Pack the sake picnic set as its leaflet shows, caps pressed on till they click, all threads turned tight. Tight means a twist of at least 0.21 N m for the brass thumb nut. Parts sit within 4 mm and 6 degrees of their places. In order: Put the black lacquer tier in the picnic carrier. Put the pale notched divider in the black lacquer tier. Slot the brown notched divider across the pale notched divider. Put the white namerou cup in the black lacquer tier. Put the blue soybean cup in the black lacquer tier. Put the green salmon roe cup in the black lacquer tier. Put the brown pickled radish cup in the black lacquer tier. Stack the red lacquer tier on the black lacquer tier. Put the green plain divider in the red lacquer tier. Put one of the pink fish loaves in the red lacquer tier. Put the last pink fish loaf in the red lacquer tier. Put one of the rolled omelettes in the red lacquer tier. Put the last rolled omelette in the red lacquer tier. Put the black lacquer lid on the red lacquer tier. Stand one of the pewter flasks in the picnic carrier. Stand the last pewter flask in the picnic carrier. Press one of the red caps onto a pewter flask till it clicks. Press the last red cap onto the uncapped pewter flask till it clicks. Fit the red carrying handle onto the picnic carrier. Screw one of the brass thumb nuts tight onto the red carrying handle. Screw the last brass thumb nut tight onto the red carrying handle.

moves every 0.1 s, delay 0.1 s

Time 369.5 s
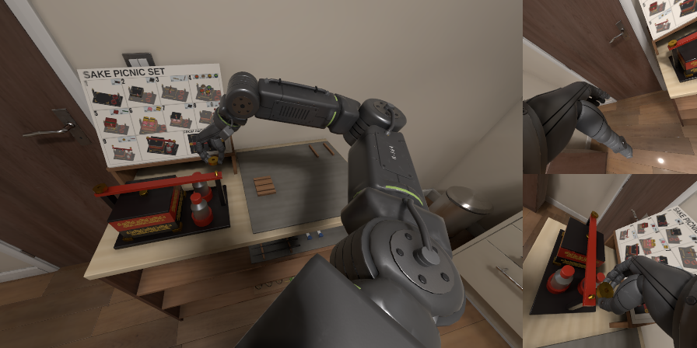C542 R464577348500600500404500530022t512521604i520556605m505555605r492536547l482535543e560549342 L371543243500600500568500426080t513510603i518411604m503410605r489410602l476412586e406518154 E458543

hold
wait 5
R502499500
hold
hold
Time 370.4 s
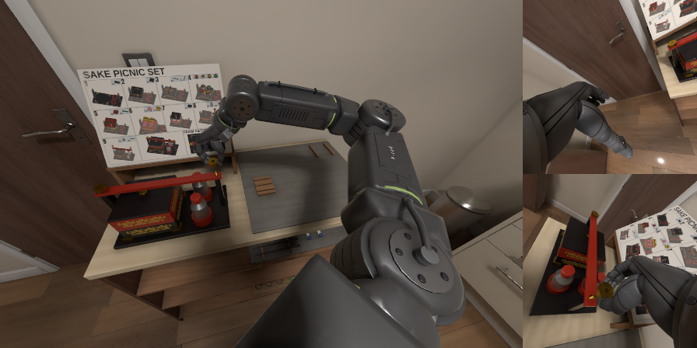C542 R464578348500600500404500529022t512521604i520556605m505555605r492536547l482535543e560549342 L371543243500600500568500426080t513510603i518411604m503410605r489410602l476412586e406518155 E458543

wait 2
R501500499
R501502499499500501500
R501504500498500502500
R501506500
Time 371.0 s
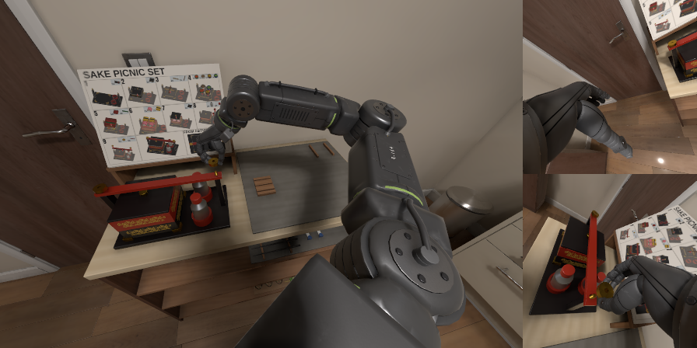C542 R464578348500600499404500530022t512521604i520556605m505555605r492536547l482535543e560549342 L371543243500600500568500426080t513510603i518411604m503410605r489410602l476412586e406518155 E458543

R501506499
R501506499
R501506498
R501505499
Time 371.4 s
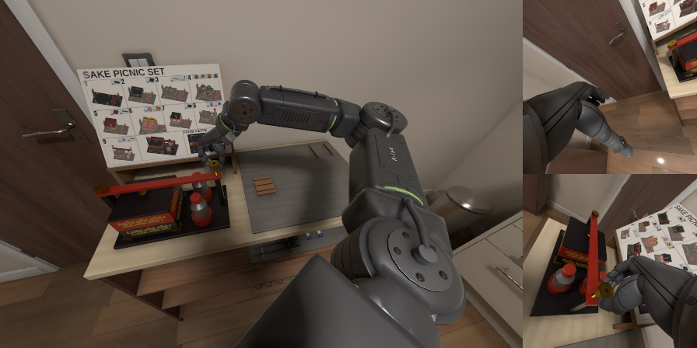C542 R464580348498600498404499530022t512521604i520556605m505555605r492536547l482535543e561550342 L371543243500600500568500426080t513510603i518411604m503410605r489410602l476412586e406518154 E458543

R501505499
R501505499
R501504499
R501503499
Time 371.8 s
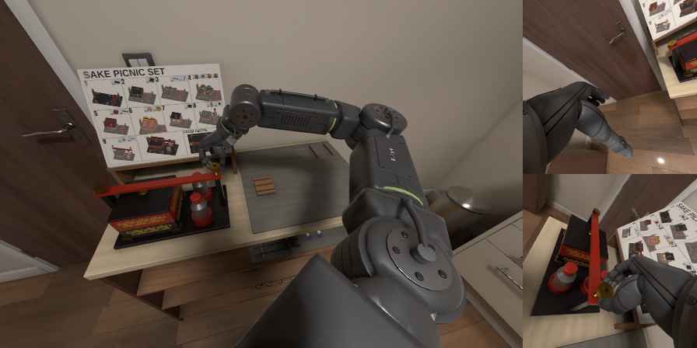C542 R464582348498600498404499530022t512521604i520556605m505555605r492536547l482535543e561551342 L371543243500600500568500426080t513510603i518411604m503410605r489410602l476412586e406518155 E458543

R501502499
hold
R501501500
R500501500
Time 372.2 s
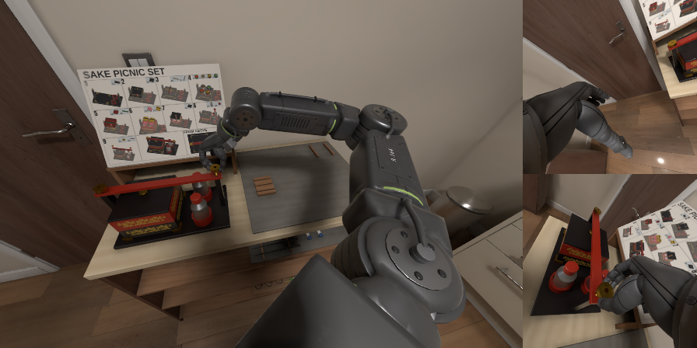C542 R464583348498600498404499530022t512521604i520556605m505555605r492536547l482535543e562551342 L371543243500600500568500426080t513510603i518411604m503410605r489410602l476412586e406518155 E458543

R500501500
R500502500
R501503500
R501504499
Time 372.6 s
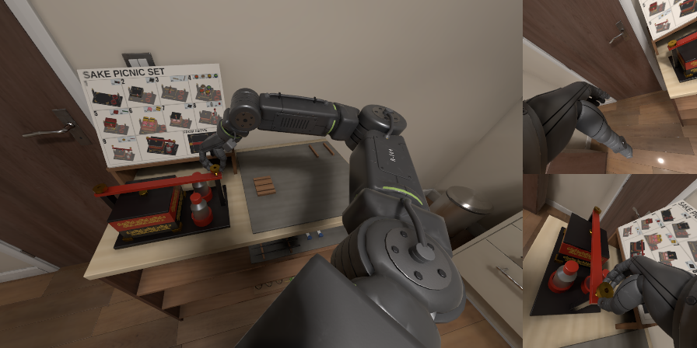C542 R464584348498600498404499530022t512521604i520556605m505555605r492536547l482535543e562551342 L371543243500600500568500426080t513510603i518411604m503410605r489410602l476412586e406518154 E458543

R501504499
hold
hold
hold
